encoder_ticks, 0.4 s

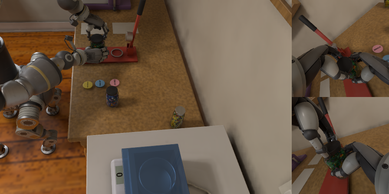R joints 38 62 -51 124 4 -19 121, 546 -102 98, 15 88 -45, 99 -17 0, 58, tips 12 5 105, 17 75 105, 3 76 105, -11 73 102, -23 72 92. L joints 114 5 -103 109 54 -93 117, 551 -99 156, 0 0 -100, -99 -17 0, 47, tips 13 -5 105, 20 -65 105, 5 -65 105, -8 -35 47, -18 -35 43. Torso joints 177. Camera 588 -945 835, 15 59 -79, 99 -13 9
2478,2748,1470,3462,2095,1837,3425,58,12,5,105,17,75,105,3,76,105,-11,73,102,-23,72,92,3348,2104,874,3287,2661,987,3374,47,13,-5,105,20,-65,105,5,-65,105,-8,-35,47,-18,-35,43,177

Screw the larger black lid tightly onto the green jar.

2480,2750,1470,3464,2097,1838,3425,43,17,44,95,17,55,104,3,64,104,-10,68,101,-23,72,92,3364,2234,847,3352,2607,1330,2932,32,15,-43,96,18,-45,100,5,-47,99,-8,-35,47,-18,-35,43,177
